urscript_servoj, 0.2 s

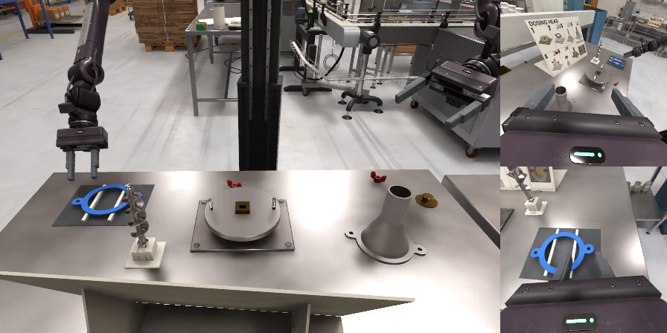R joints 0 49 -40 68 -2 8 -133, 483 -375 841, 72 24 -66, 31 -95 0, 44. L joints -15 81 -28 83 -4 52 -128, 434 395 1048, 50 -77 -40, -81 -58 8, 110. Torso joints 945. Base. Camera 1079 142 1296, -83 -13 -54, -15 99 0
servoj([-0.0054, 0.8638, -0.6942, 1.1820, -0.0383, 0.1478, -2.3167]) # right
rq_move(154) # right
servoj([-0.2594, 1.4153, -0.4939, 1.4552, -0.0745, 0.9152, -2.2406]) # left
rq_move(0) # left
set_torso([0.945])
set_base([0.000, 0.000, 0.0000])

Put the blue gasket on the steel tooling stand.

servoj([0.0035, 0.8591, -0.6968, 1.1678, -0.0426, 0.1498, -2.3177]) # right
set_base([0.000, 0.000, -0.0002])
